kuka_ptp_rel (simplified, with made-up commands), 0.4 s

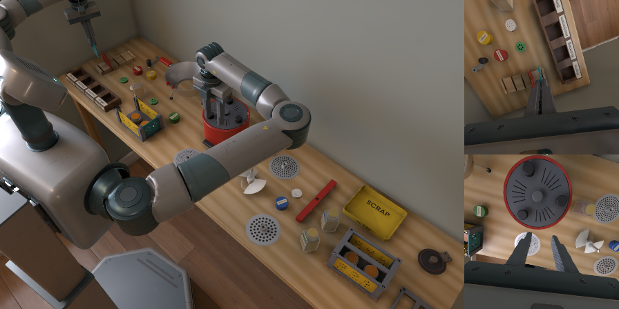R joints 95 29 -88 107 -85 92 -97, 565 -98 182, 0 0 -100, -8 -100 0, 46. L joints 105 60 -109 64 99 -88 -111, 650 612 173, 0 0 -100, -92 40 0, 2. Torso joints 723. Base. Camera -163 -663 1117, 52 35 -78, 56 -83 0

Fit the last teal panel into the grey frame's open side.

R: PTP_REL {A1 0.02, A2 0.01, A3 0.02, A4 -0.07, A5 0.04, A6 0.02, A7 -0.08}
L: PTP_REL {A1 2.52, A2 2.68, A3 -0.48, A4 16.03, A5 -0.80, A6 0.08, A7 -2.48}
L: GRIP(0.0)
